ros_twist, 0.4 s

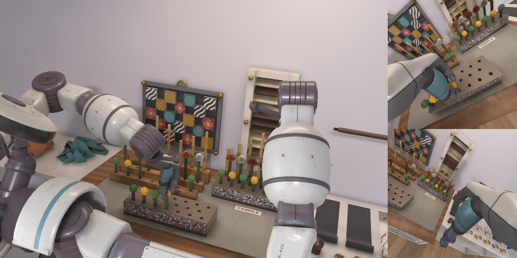R 488 -627 370, 0 0 -100, 100 0 0, 119, tips 21 -14 152, 30 130 154, 6 130 155. L 554 -250 139, -4 -1 -100, -100 1 4, 21, tips 21 -38 153, 31 -80 153, 5 -78 151. Base. Camera -540 -725 860, 87 31 -38, 36 -93 5

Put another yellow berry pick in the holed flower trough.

right_twist: {linear: {x: 0.000, y: 0.000, z: 0.000}, angular: {x: 0.00, y: 0.00, z: 0.00}}
right_gripper: {position: 0.119}
right_thumb: {thumb_x: 0.000, thumb_y: 0.000, thumb_z: 0.000}
right_index: {index_x: 0.000, index_y: 0.000, index_z: 0.000}
right_middle: {middle_x: 0.000, middle_y: 0.000, middle_z: 0.000}
left_twist: {linear: {x: -0.001, y: -0.001, z: -0.027}, angular: {x: 0.00, y: 0.00, z: 0.00}}
left_gripper: {position: 0.006}
left_thumb: {thumb_x: 0.000, thumb_y: 0.000, thumb_z: 0.000}
left_index: {index_x: 0.000, index_y: 0.000, index_z: 0.000}
left_middle: {middle_x: 0.000, middle_y: 0.000, middle_z: 0.000}
cmd_vel: {linear: {x: 0.000, y: 0.000}, angular: {z: 0.000}}
